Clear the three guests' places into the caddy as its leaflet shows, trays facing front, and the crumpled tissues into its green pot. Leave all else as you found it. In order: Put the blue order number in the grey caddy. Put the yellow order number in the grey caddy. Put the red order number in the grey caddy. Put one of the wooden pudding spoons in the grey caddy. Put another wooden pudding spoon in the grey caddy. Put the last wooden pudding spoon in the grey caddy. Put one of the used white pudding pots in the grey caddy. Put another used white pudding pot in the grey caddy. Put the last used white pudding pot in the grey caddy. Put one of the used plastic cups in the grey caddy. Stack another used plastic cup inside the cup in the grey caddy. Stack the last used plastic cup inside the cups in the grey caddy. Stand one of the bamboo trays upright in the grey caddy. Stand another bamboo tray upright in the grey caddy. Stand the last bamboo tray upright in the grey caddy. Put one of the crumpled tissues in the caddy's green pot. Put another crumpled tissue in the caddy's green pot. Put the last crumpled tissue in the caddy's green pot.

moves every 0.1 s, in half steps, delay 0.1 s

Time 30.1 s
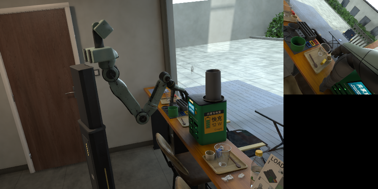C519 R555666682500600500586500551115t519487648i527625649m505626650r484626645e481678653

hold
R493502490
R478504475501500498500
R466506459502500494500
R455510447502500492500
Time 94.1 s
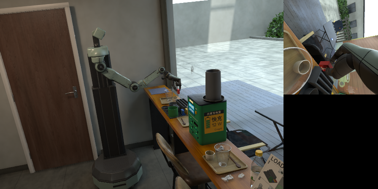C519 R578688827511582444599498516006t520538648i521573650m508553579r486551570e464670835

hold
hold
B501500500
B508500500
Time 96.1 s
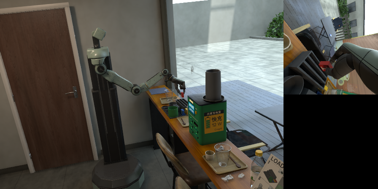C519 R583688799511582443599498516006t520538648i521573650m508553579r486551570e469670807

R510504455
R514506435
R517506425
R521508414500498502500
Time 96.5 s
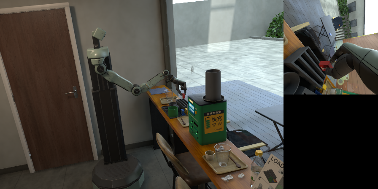C519 R585689789510582443599498516006t520538648i521573650m508553579r486551570e470669800

R522510404
R522510400
R522510404
R521506414498498500500
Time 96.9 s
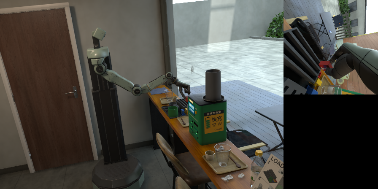C519 R590691767510582443599500517006t520538648i521573650m508553579r486551570e474666790

R517508425
R511524447
R507540469
R501542486t500504499m500500501r500500501
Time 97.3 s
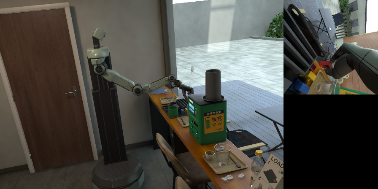C519 R594695753510582443598500517006t520538648i521573650m508553579r486551570e475664783

R500534498
R498520502
hold
R500498500
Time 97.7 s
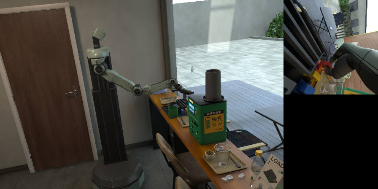C519 R594702752510581443598500517006t520537649i521573650m508553580r486551571e474665783

hold
hold
R498502500502500496500
R496506500505500492500
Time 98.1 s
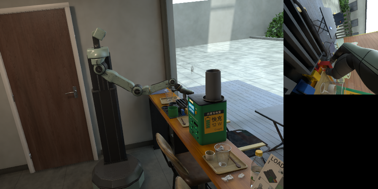C519 R594702752512582444598498518006t520537649i521573650m508553580r486551571e474665783

R496510498507500491500
R496510496509498489500
R496508496509498489500
R496510498507500491500
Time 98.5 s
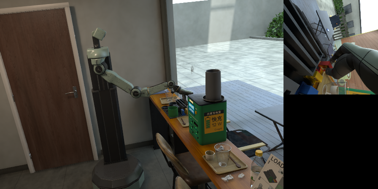C519 R593704751519584449598489518006t520537649i521572650m508553580r486551571e470670782

R498508500505500490500
R498510500505500492500
R498510498505500494500
R500510498
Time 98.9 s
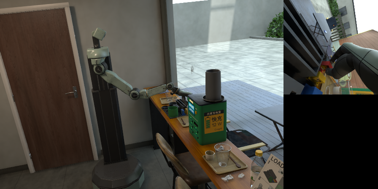C519 R593706751523585452597483517006t520537649i521572650m508553580r486551571e467673781

R498514500
R498512500
hold
R500502498
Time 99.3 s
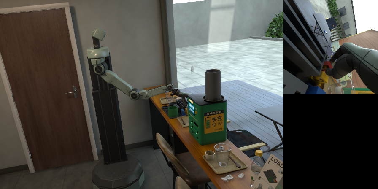C519 R593708751523585452597483517006t520537649i521572650m508553580r486551571e466673781

R496500496
R495500493
R498500496498500504500
R502502502495500506500
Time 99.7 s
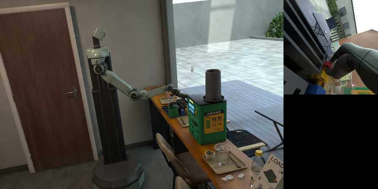C519 R593708750522584451597485518006t520537649i521572650m508553580r486551571e467673780

R505506507493500509500
R507510507491500513500
R509512507488500515500
R507514509489500513500
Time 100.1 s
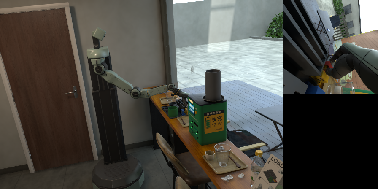C519 R594711751514583446598495518006t520537649i521572650m508553580r486551571e471668782

R505506507493500507500
hold
hold
hold
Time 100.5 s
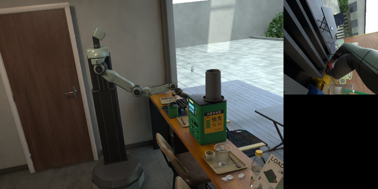C519 R595712752512581443598499518006t520537649i521572650m508553580r486551571e473666783

Rt500503500i501496499
Rt500501500i500499500
Rt500500499i500501500
Rt500500499
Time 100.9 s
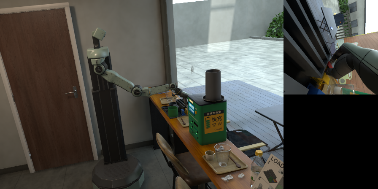C519 R595712752512581443598499518008t520536648i521574651m508553580r486551571e473666783

Rt500499500i500501500
Rt500499500i500501500
Rt500497500i499503499
Rt500496500i499504500
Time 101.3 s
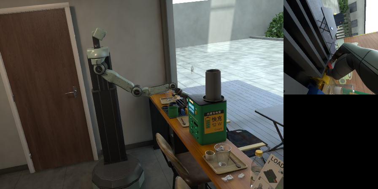C519 R595712752512581443598499518011t519534648i521575650m508553580r486551571e473666783

hold
hold
hold
hold
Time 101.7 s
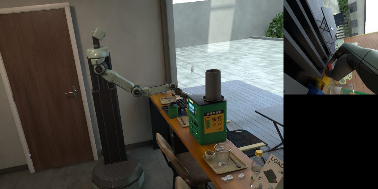C519 R595712752512581443598499518014t519532648i520578651m508553580r486551571e473666783

R500478500
R498454504500498500500
R488440517502494500500t500501500i500501499m500500503r500499503
R477438534502486502500m500498505r500498505
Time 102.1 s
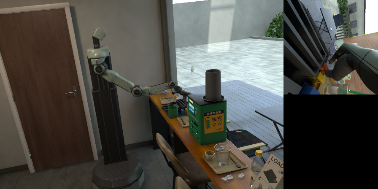C519 R594703754513582444598498521014t519532648i520578650m508553581r486550572e472667783

R462448559504478502500t500502500i500501500m500498505r500499506
R452464576504474502500t500501500m500499504r500499505
R466482555502480502500m500500503
R488494521
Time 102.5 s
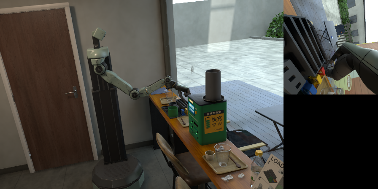C519 R586695767522583448593498537013t519533648i520579650m508551586r486549579e466674786

Rm500501502r500500501
Rm500501502
hold
Rt500497501i500504501
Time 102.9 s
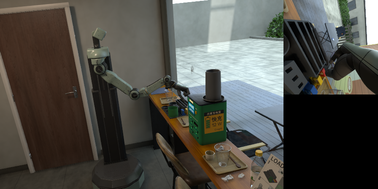C519 R586695767521583449593499537013t519533648i520579650m508552589r486549579e466674786

Rt500485503i499518502
Rt500468502i499529501
R500500500t500463499i499538497
Rt501472497i500528496
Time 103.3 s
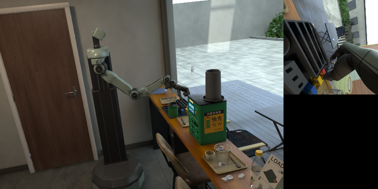C519 R586695767521583449593499537058t519504651i519610652m508552589r486549579e466674786

Rt500483497
Rt500492498
hold
Rt500504501i500499500
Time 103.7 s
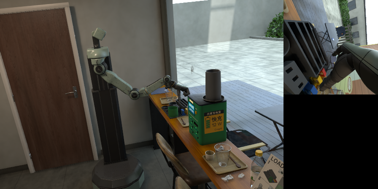C519 R586695767521583449593499537082t519487648i519625648m508552589r486549579e466674786

R493492511502496500500t500508501i500496501
R486484525502492500500t500511501i500493501
R481476534502488500500t500511500i500491501
R476472542502484502500t500511500i500490501
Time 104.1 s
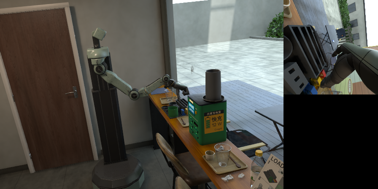C519 R583691772525584451591498542066t520499649i520617650m508552589r486549579e465676787

R471468549502480502500t500510500i500490500
R468464557504478502500t500509498i500490500
R463464567504476502500t500510492i500490497
R459466572504474502500t501511484i500490491
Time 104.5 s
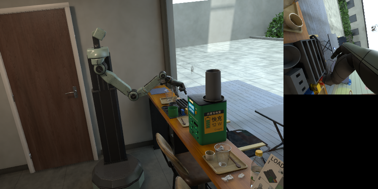C519 R575683787533585458581498559043t520515644i520601648m508552589r486549579e463678790

R454472580504474502500t502510482i501490486
R454478584506472503500i502491484
R451488588506470503500t501506495i502491490
R451494588504472502500t501508499i502491495
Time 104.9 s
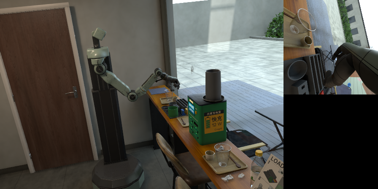C519 R565679806540586469566496575026t522525629i522588631m508552589r486549579e459681794

R451498588504472502500t500510500i501490499
R451502588506470503500i501490500
R451504588506470503500i501495500
R451510586506470503500t500504500i500495500
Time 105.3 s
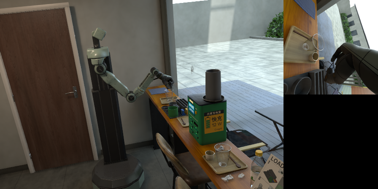C519 R556679824545587479550495586013t522533629i523578631m508552589r486549579e454685799

R451520586506470505500t501500500i500499500
R454530584504470502500t501498499i501496499m500500499r500500499
R458544578504470502500t500498500i500498500m499500501r500500501
R461552572506470503500t499503500i500499500
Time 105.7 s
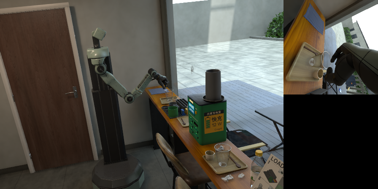C519 R545687845547588494527493596011t523533629i524574631m508552589r486549580e448688803

R463560565506470503500t500505500r500500501
R466564559506472503500t500501499i500499499
R473564554506474501500t500501499i500497499m500500498r500500498
R477562546504478500500t500501500i500500501m500501500r500500499
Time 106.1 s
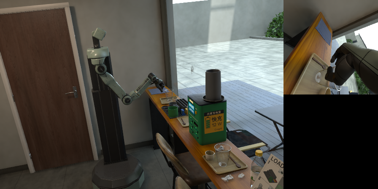C519 R538701858546589506506489599007t522536628i524573630m508552589r486549579e442692804

R486558539504482500500t500501500i500499500
R493554531504486500500t500501500i500501500r500500501
R504548519502490500500t500501500
R511542509
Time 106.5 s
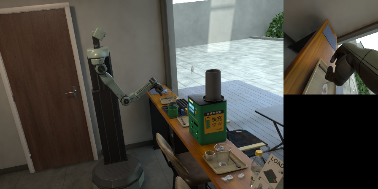C519 R537711864545589512497488599007t522537628i524574630m508553590r486549580e440693804

R510524503
R504508500
hold
hold
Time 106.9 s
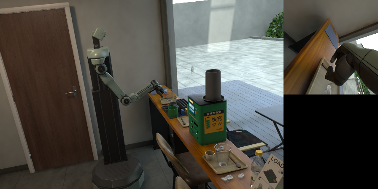C519 R538715865545589512497488599007t522538628i524575630m508553590r486549580e440693805

R504510500
R512522501
R514526501500498500500
R512522501
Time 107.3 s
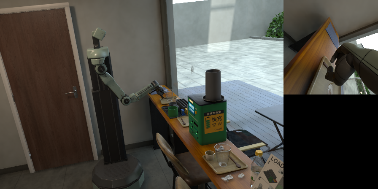C519 R540719865545589512496488599007t522538628i524575630m508553590r486549580e441693805

R508518501
R506512501t500501500i500498500
R504508498i500499500
R501506494t500503499i500497499m500500498r500500498
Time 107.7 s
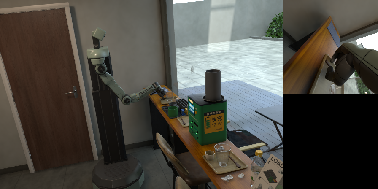C519 R542722865545589513496488599006t522538628i524574631m508553590r486549580e441692805

R499504492498500500500t500502500i500499500m500499500r500499500
R499502492496500500500t500501500i500498500r500499500
R501502492496500500500t500502499i500497499m500500498r500500498
R501502492494500499500t500500501i500500501m500500501r500501500
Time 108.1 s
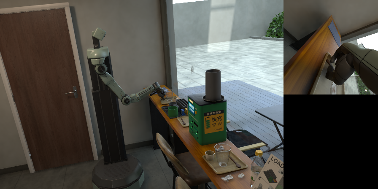C519 R542723863545589510496491599002t523541628i524571630m508552588r486548578e441692804

R501500494494500499500t500500501i500501501
R498498496494500501500m500500502r500500502
hold
hold
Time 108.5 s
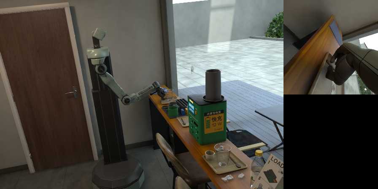C519 R542722862545589507496494600003t523540629i524573631m508552590r486548580e442692805

Rt500502500i500498500
Rt500505500i501494500
hold
Rt500504500i501494500
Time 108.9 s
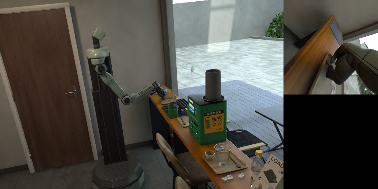C519 R542722862545589507496494600000t522544629i525569632m508552590r486548580e442692805

Rt500499499i500498499
Rt500502498i500497497m500500498r500500498
Ri500496497m500500496r500500496
Rt501504498
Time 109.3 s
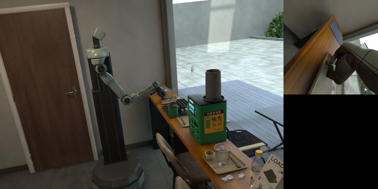C519 R542722862545589507496494600000t522544629i525567631m508552587r486548577e442692805

Rm500500496r500500496
Rm500500496r500500497
Rm500500496r500500497
R500498498m500500496r500501497
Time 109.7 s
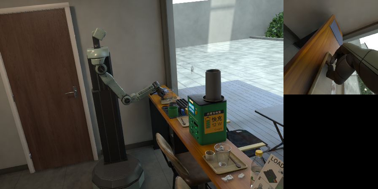C519 R542722862545589507496494600000t522544629i525567631m508552583r487548573e442692805

R492486497
R484470496m500501497r500501497
R478456494
R474448495
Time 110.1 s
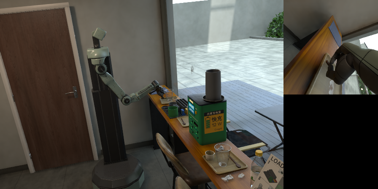C519 R539716861545589507496494600000t523544628i525567631m508553579r486550570e441693804

R481436504500502500500m500500499r500501499
R492424515500504500500
R509412531500508500500
R519406534498514500500
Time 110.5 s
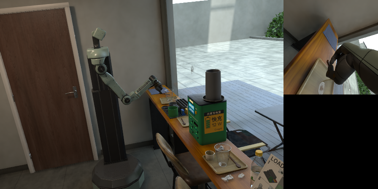C519 R537700864546589506500494600000t523544628i525567631m508553578r486551569e444690807

R523416488498526500500
R523436434500538498500
R518464399502542498500
R513484385500544498500
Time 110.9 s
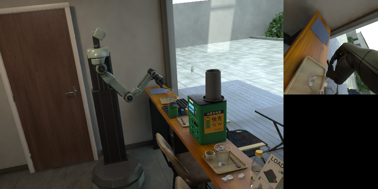C519 R542685853546588494525493597000t523544628i525567631m508553578r486551569e448688807

R512496383500546500500
R512500383500546500500
R510502380498544500500
R510502376498544500500
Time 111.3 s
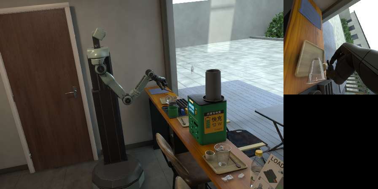C519 R545685822541589478560493580000t523544628i525567631m508553578r486551569e444691799

R512504377498544500500
R512504377498544500500
R512506377498544500500
R512508377498542500500
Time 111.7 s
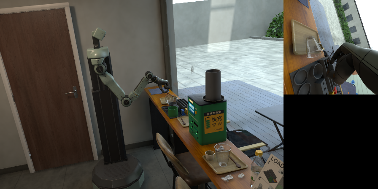C519 R547685798532589467580493559000t523544628i525567631m508553578r486551569e443692793

R512510379498540500500
R514510383498540500500
R513510393498536500500
R510508400498532500500
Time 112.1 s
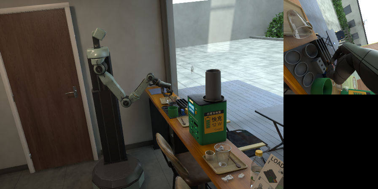C519 R549688769520589459595493530000t523544628i525567631m508553578r486551569e444692786

R509506410498528502500
R508508422498524502500
R505524448498518500500
R503544474498510500500
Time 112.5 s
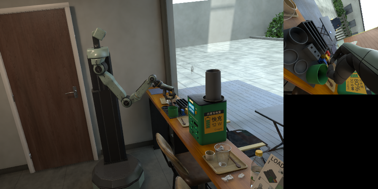C519 R550690755512589456599494515000t523544628i525567631m508553578r486551569e446690782

R501546490
R500534498500500500500
R498520502500500500500
hold
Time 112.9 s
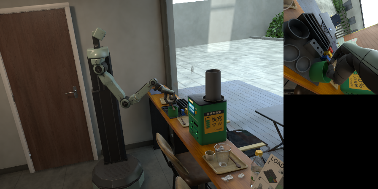C519 R550698754511589456599494513000t523544628i525567631m508553578r486551569e443692783

hold
hold
R500508500502500500500
R500516498504500500500
